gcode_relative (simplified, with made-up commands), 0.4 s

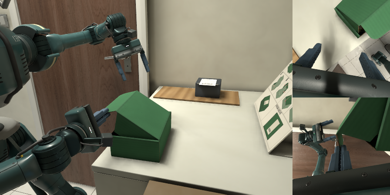R 425 13 135, 9 100 2, 28 -1 -96, 2. L 438 280 191, 38 -13 -92, -78 -57 -24, 90. Base. Camera 692 -508 382, -25 91 -33, 97 25 -3

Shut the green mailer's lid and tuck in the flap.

T1 G91 G1 X-0.5 Y-9.0 Z0.1 A0.0 B0.0 C0.0 S15.7
T2 G91 G1 X-0.3 Y-8.0 Z0.0 A0.5 B0.5 C-1.5 S99.8
